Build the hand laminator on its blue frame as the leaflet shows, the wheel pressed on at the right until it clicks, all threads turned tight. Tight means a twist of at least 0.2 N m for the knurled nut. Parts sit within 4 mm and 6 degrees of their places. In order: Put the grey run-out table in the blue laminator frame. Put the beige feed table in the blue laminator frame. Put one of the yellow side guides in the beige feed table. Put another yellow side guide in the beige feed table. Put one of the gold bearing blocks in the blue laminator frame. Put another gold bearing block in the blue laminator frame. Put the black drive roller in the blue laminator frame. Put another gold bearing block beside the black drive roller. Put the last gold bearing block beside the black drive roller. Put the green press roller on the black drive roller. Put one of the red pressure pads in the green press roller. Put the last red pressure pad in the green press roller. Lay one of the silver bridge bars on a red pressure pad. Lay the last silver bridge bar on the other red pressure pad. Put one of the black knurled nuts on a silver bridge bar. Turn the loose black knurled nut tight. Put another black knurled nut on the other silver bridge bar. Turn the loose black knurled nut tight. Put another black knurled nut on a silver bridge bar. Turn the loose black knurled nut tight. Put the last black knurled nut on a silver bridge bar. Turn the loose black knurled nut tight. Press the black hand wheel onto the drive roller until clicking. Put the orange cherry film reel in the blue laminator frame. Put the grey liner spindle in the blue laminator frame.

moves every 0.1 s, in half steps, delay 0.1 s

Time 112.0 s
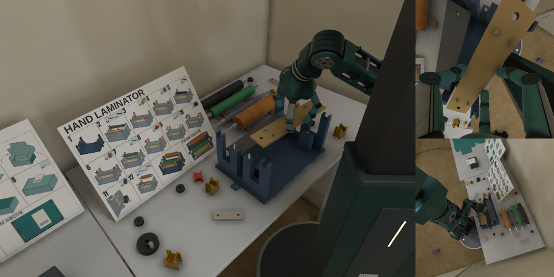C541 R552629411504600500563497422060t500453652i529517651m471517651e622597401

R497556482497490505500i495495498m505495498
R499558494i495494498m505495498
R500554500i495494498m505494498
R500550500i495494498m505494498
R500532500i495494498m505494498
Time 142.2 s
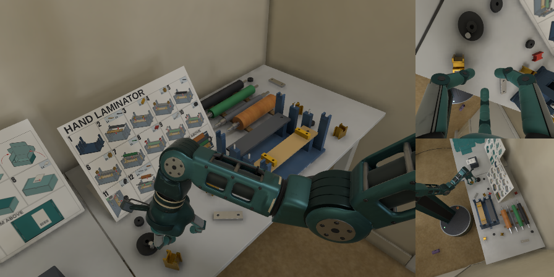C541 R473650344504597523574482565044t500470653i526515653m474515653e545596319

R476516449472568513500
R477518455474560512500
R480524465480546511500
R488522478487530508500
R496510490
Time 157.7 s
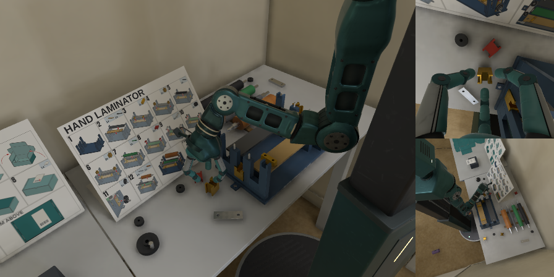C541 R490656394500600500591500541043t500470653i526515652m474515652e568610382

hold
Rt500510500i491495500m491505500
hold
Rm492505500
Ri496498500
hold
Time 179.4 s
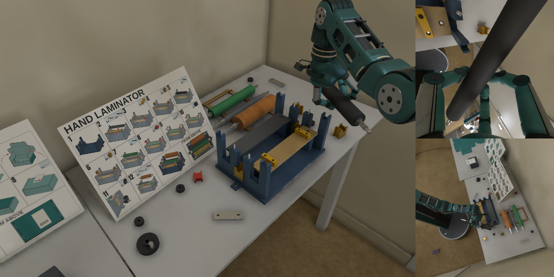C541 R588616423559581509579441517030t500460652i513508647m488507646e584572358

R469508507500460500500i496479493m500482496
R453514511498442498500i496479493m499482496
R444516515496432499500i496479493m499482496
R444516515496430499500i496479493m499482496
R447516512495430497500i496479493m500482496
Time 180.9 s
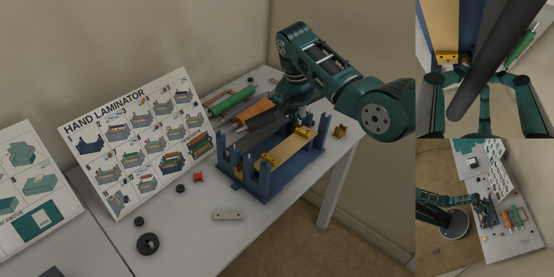C541 R549622431494581559449447568030t500460652i513508647m488507646e573575351

R472502490496454488500i496479493m500482496
R483516493497472492500i496479493m500482496
R493514495497486496500i496479493m500482496
Ri496479493m499482496
Ri496479493m499482496
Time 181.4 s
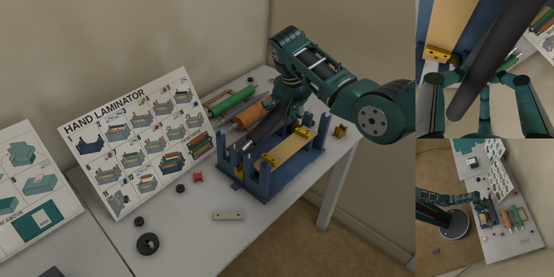C541 R544625430485583554430452553030t500460652i513508647m488507646e572575350

Ri496479493m499482496
Ri496479493m499482497
Ri496479493m499482497
R502506498496498503500i496479493m499482497
R502524498493498505500i496479493m500482496
R504536497492498503500i496479493m500482496
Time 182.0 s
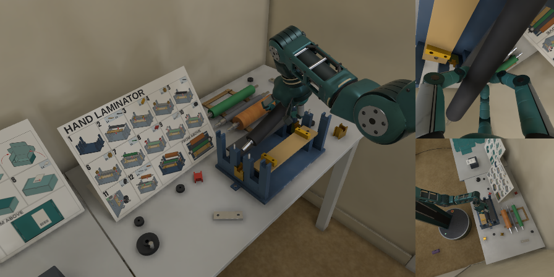C541 R544627430483583553431452554030t500460652i513508647m488507646e573575351

R502538498i496479493m500482496
R502540498i496479493m500482497
R500540498i496479493m500482497
R500538498i496479493m499482497
R502534498i496479493m500482496
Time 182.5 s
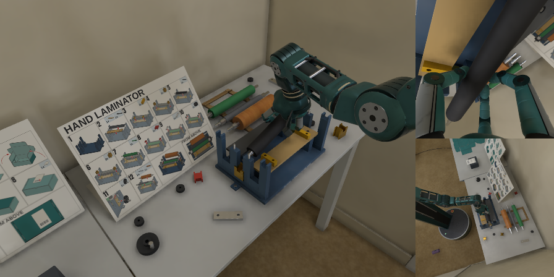C541 R544639430482584551431453554030t500460652i513508647m488507646e572574352

R501524496i496479493m500481496
R502508498i496479493m500482496
Ri496479493m500482496
Ri496479493m499482496
Rt500541480i495481493m501484496
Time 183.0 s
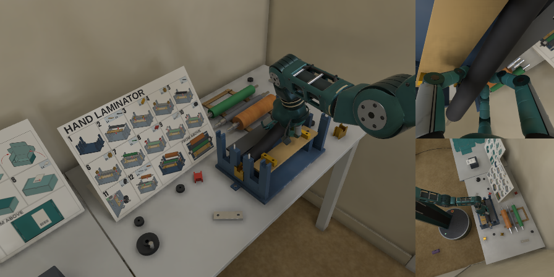C541 R544643429482584551431453554030t500460652i513508647m488507646e572573352

R500500500t500522493i496493497m502495499
Rt500499500i500500501m500500501
Ri501501500m499501500
R502502498t500499500i502501500m498501500
Rt500500499i502501500m498501500
Rt500499499i503502500m497502500
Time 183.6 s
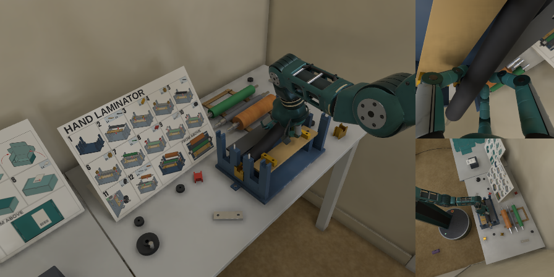C541 R544643430482584551431453554035t500456653i515508647m486508646e572573352

Rt500495500i515509503m485509504
Rt500494500i522513504m477513505
Rt500496500i523513504m478513505
Rt500496501i511506503m489506503
R507486493t500496501i502501501
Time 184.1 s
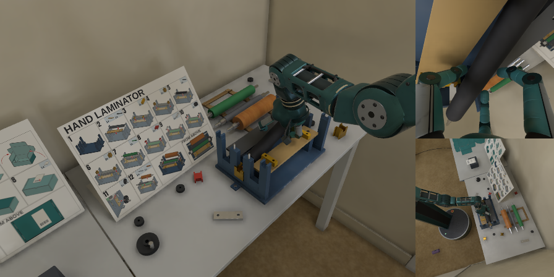C541 R544643429482584551431453554069t500454652i536521651m464521652e572573352

R516464483
R525452480501506504500i498499500m501499500
R530452483498516511500t500502500
R537464490495532521500t500504500
R545478501493550530500t500505500
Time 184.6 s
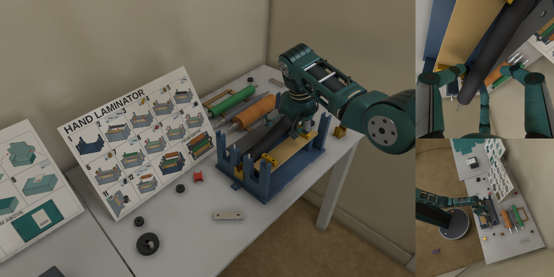C541 R550633425482584551438450561071t500451653i536521652m464521652e578579347

R550488506489560534500t500505499
R548488511488564536500t500505499
R550488508488566536500t500503500
R552486506488566538500
R553484502488564538500
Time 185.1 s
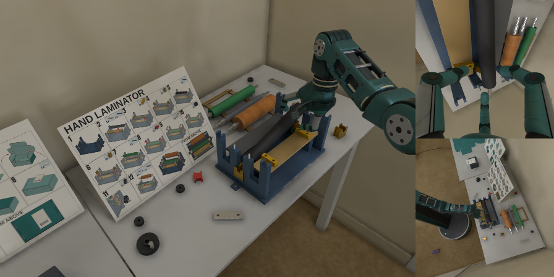C541 R563630427485584552499447585066t500458652i536521652m464521652e588581347

R555484501486564537500
R557482499483562535500
R560478497481562535500
R554476494483556531500
R545474493486546525500
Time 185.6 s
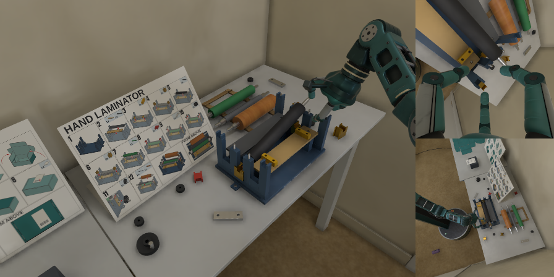C541 R579624426486586548562470572066t500458653i536521652m464521652e598582346

R529482493490528514500
R512492496
R500498500500502500500
R498500502
R500502502500500500500
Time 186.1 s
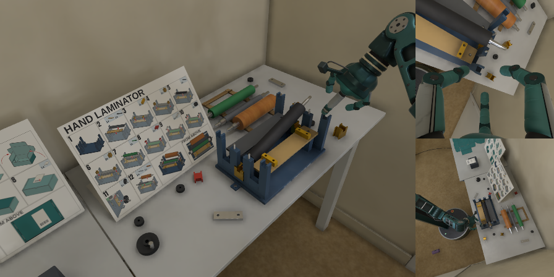C541 R584621425487588546576480561066t500458653i536521652m464521652e600582345

B504500500
B513500500
B526500500
R497504507 B538500500
B549500501
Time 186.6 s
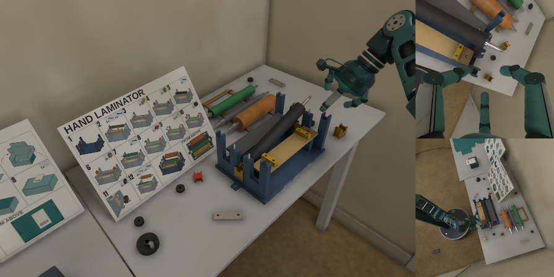C541 R583621431487588546577479561066t500458653i536521652m464521652e598582355

B557500501
B562500500
B563500500
B562500500
B558500500
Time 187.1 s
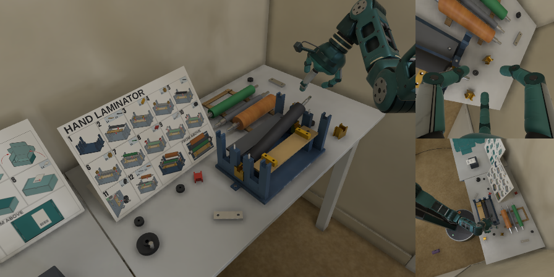C541 R575622463487588546576480561066t500458653i536521652m464521652e591582387

B552500500
B542500500
B531500500
B518500500
hold
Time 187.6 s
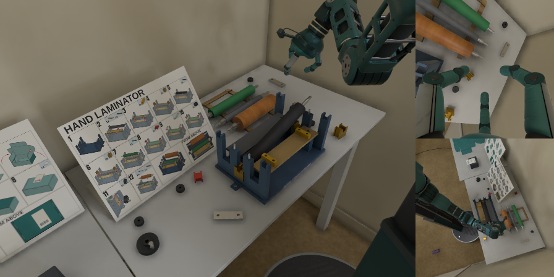C541 R569622486487588545576480561066t500458653i536521652m464521652e586582406

hold
hold
hold
hold
hold
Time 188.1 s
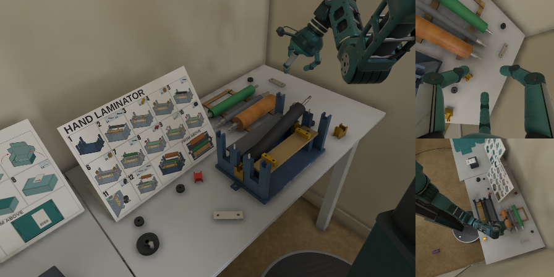C541 R569621486487588546576480561066t500458653i536521652m464521652e586582406

hold
hold
R506506485488514504500t500502500i499499500m501499500
R512516476475530508500t500505500i496498500m504498500
R517522465463542512500t500505500
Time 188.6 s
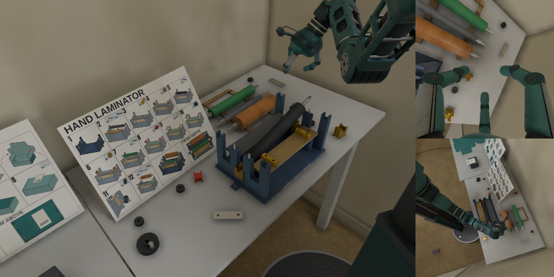C541 R570623484488590541581485557065t500459653i535520652m464521652e586582406

R521522456454548515500t500505500i496498500m504498500
R525522452450550516500t500505500i496498500m504498500
R526520449450550514500t500505500i496498500m504498500
R526522447450550514500t500505500i496498500m504498500
R526522447450550514500t500505500i496498500m504498500
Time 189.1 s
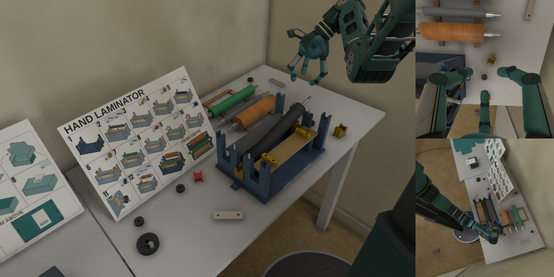C541 R576629471486599505598513515051t500467653i530517652m470517652e591582406

R526524449450550514500t500505500i496498500m504498500
R524524450452546514500t500505500i497498500m504498500
R513526455463536510500t500505500i497498500m504498500
R500526464475524506500t500505500i497498500m504498500
R496518476486512502500t500505500i497498500m504498500
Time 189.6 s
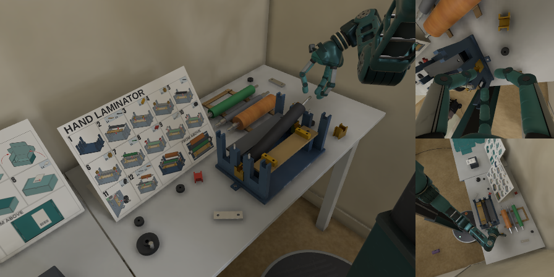C541 R581635457470592474592521469038t500475653i525514652m476514652e595583403

Rt500505500i497498500m504498500
Rt500505500i497498500m504498500
Rt500505500i497498500m504498500
Rt500505500i497498500m504498500
Rt500505500i497498500m504498500
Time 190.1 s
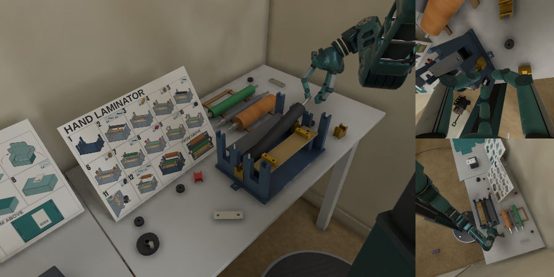C541 R580637455469591472591521465025t500483653i520512652m481511652e595584402

Rt500505500i497498500m504498500
Rt500505500i497498500m504498500
Rt500505500i496498500m504498500
Rt500505500m504498500
Rt500505500i496498500m504497500
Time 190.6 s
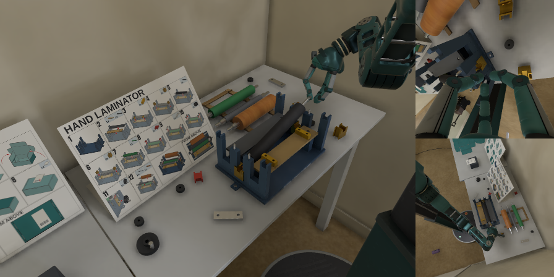C541 R580637455469591472591521465013t500490653i516509652m486508652e595584402

Rt500505500i496498500m504497500
Ri496498500m505497500
Ri496498500m505497500
R496502499i496498500m505497499
R489504496i496498500m506497499
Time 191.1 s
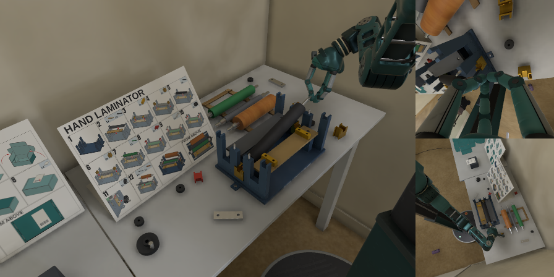C541 R580637455469591472591521465002t500495653i511506652m491505654e595584402

R484502490i496498500
R483500484i495497500
R485500484500502500500i495497499
R488498488t500504498i496498498m506496497
R491494491t500505497i496498497m507496496
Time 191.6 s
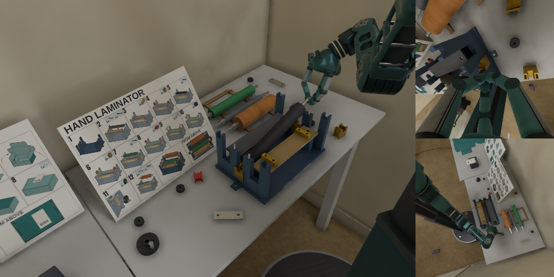C541 R576637452469591472591521464000t500494654i508505654m492505654e593586398

R493490495
R495488497t500507497i495497497m508495496
R495488493t500510495i491495494m512493493
R490492489t500518490i480488486m522487484
R486498486t500520488i477487483m525486481
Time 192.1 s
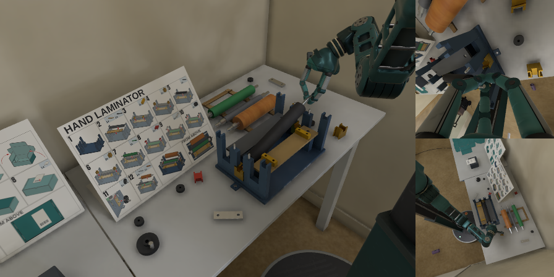C541 R575635450469591472591521464000t500495653i508504652m494503653e591587396

R489508492t500523485i474485479m527484477
R495516495t500525483i471483476m530483474
R500524500t500528480i468481471m533481469
R502528502t500531477i465480467m535480465
R502530502t500533474i463478462m538478460
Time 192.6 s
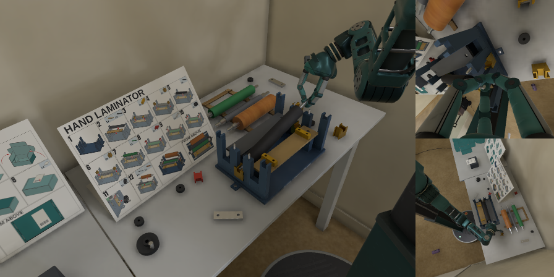C541 R573639449469591472591521464000t500496653i507504652m496502652e591587395

R502530500
R500530502
R500530500
R500536500502500500500
R500544500
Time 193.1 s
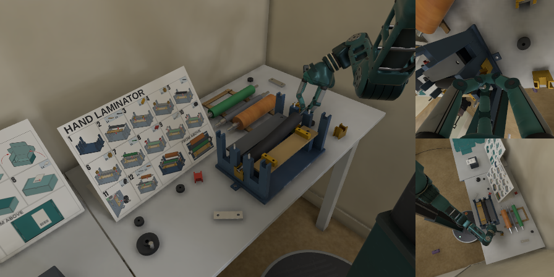C541 R573648449468591472591521464000t500496652i507504652m496502652e591587396

R500542500
R502536502
R502530502
R502528502
R505518505
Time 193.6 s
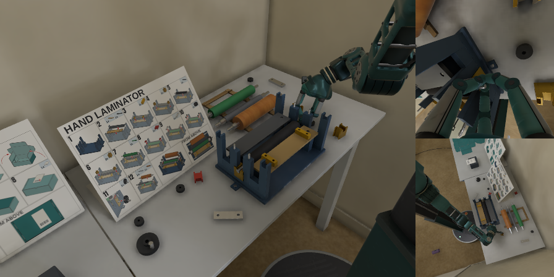C541 R573658449468591472591521465000t500496653i507504652m496502652e592585400

R509506509
R516498512t500531475i465480465m537479462
R519494515
R517486516t500532474i464479463m537478460
R514476514t500533473i463479462m538478459
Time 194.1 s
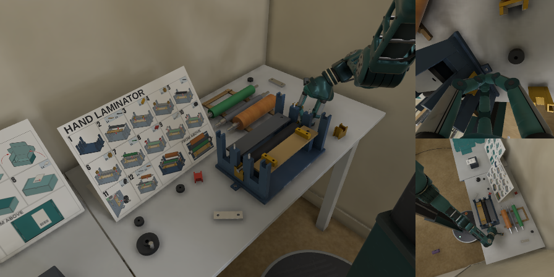C541 R577659452468591473591521465000t500495653i506504652m495503653e595582405

R509480507
hold
hold
R500500500
R499500504t500532474i465480463m538478459
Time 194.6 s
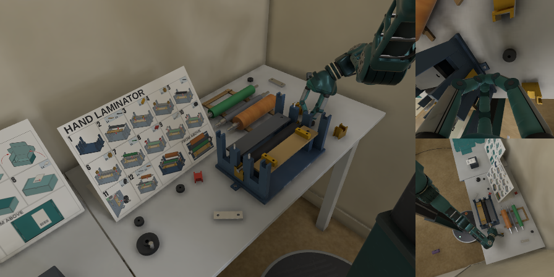C541 R578656454468591473591521465000t500495653i506503651m495503653e595582405

R494498529504510489500t500522482i474485475m528484472
R489494560512522476500t500497494i498499493m503498492
R479490586521536464500t500477500i519511501m480511500
R473490601526544457500t500476501i522513503m477513502
R476498589524538462500t500478503
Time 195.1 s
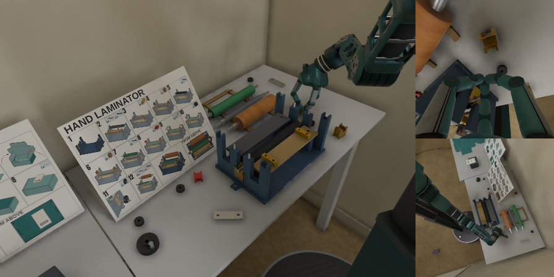C541 R575655471487599489583505445025t500478651i517510651m483510651e589583404

R482508564522528470500t500491501i510506502
R491510532514516484500m496502500
R498506511
Rt500501500m501500500
Ri499500500
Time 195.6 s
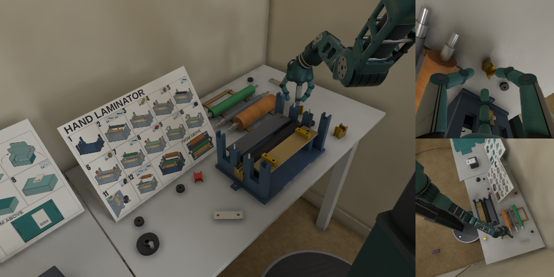C541 R573656480500600500576500435047t500468652i527516653m472516653e584583405

Rt500507500i508505500m507496500
Rt500511500m510494500
Rt500510500
hold
hold
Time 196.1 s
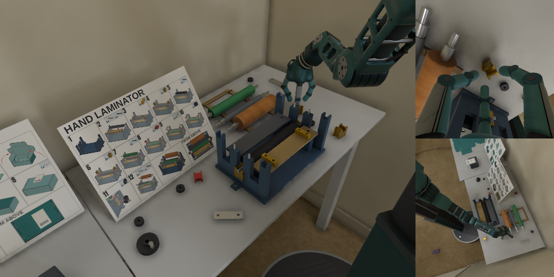C541 R573656480500600500576500435038t500480652i535520653m482510653e584583404

hold
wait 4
R500518500500498500500
R500536500
R500542502500498500500
R500536500
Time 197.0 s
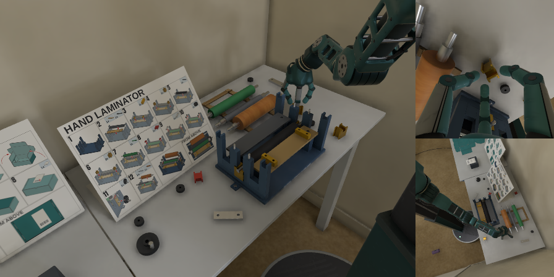C541 R573661480500600500576500435037t500480652i535520653m483510653e585582407

R502522500
R500508500500500500500
R500500500
hold
Rt500504500i491495500m503498500
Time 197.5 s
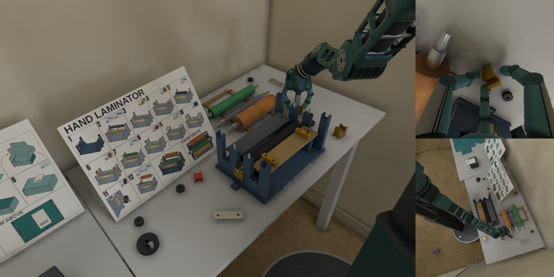C541 R573665480500600500577500436037t500480652i535520653m483510653e585581409

Ri487492500
hold
Ri492495499
Rt500501500i489493498m502499500
Rt500502500i485491496m503498499
Rt500503499i482490493m504498498
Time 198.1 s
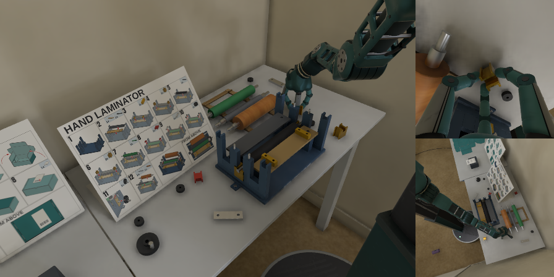C541 R574665480500600500577500436026t500483653i526515654m485509653e585581408

Ri480489491m505497497
Rt500505498m506497497
Rt500505497i480489491m507496496
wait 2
R497474492502496500500
R495448479504492499500
R493430459506488497500
R495426440510484496500
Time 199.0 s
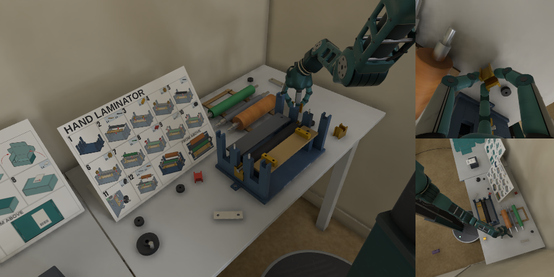C541 R573658477501600502579501439025t500484652i525515654m486508652e584586399

R493422428514482496500
R490418423514480496500
R489418421514480496500
R489422421515480496500
R483432420514480496500
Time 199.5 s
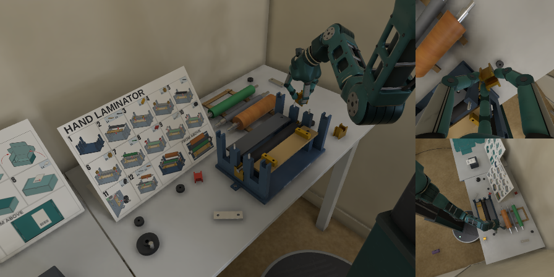C541 R571637458503599516589504454025t500484652i525515654m486508652e583593373

R477444419512478496500
R479474430508482499500
R482508452504488499500
R488520478502494500500
R497512492
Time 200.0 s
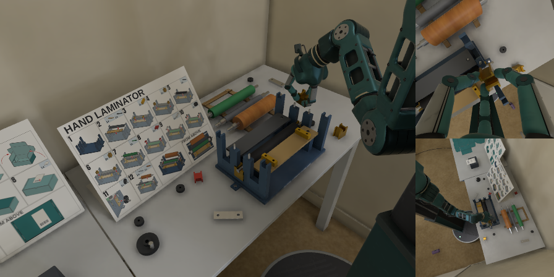C541 R565629441503597525595505468025t500484652i525515654m486508652e583593357

R500502500
hold
hold
R500502500
R498506500504500497500
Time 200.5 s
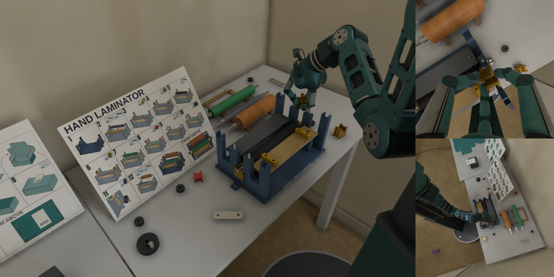C541 R565630441502597525595506468025t500484652i525515654m486508652e583593357

R498508500
R500510500
R500510500
R500508500
R502506500
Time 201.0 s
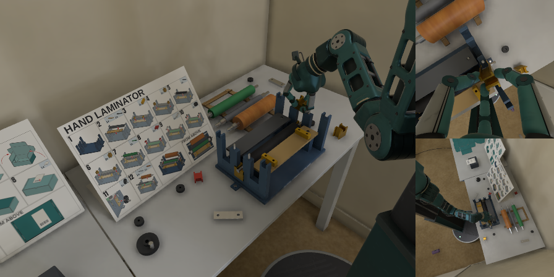C541 R565633441504596526595505468025t500484652i525515654m486508652e583593356

hold
R504502499
hold
R502502500498500500500
R502504502494500501500
